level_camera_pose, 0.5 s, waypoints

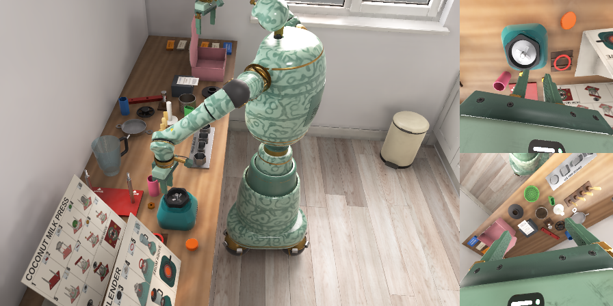R -80 793 1746, 0 100 0, -48 0 -88, 110. L -189 1081 1020, 0 100 -1, -35 -1 -94, 30. Base. Camera 1285, 2 66 75, 100 -4 0
R480698687500600500452500412110 L453770505500600499465499406030 B500500500

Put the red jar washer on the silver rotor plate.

L446784493500600499546499411030
